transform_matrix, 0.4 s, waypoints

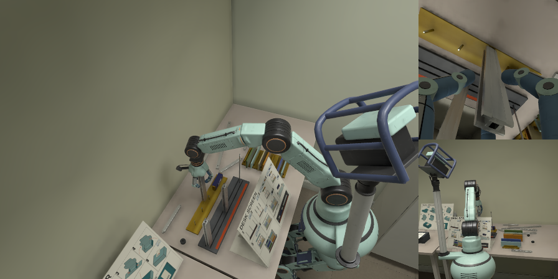R 558 30 187, 0 0 -100, -19 -98 0, 38, tips 0 -27 146, 23 14 147, -23 14 147. Base. Camera 229 728 1266, 24 -65 -72, -96 -27 -8
matrix: 0.981 -0.193 -0.003 0.558 -0.193 -0.981 -0.004 0.030 -0.002 0.005 -1.000 0.187; gripper: 0.038; thumb: 0.000 -0.027 0.146; index: 0.023 0.014 0.147; middle: -0.023 0.014 0.147
base: 0.000 0.000 0.000

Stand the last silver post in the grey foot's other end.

matrix: 0.981 -0.193 -0.002 0.558 -0.193 -0.981 -0.004 0.030 -0.001 0.005 -1.000 0.187; gripper: 0.029; thumb: 0.000 -0.023 0.146; index: 0.019 0.012 0.147; middle: -0.019 0.011 0.147
